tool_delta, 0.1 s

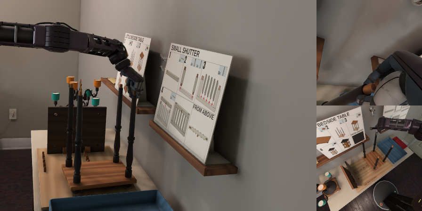R -70 291 1385, -1 100 0, 98 0 -22, 6, tips 12 26 104, 14 52 105, 6 37 55, -8 33 49, -18 34 44. Base. Camera 707, 2 23 97, 100 -9 0

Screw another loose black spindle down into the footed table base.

R501500499500500529494t500503499i500497499m500500501r500500501l500499500 B500500500
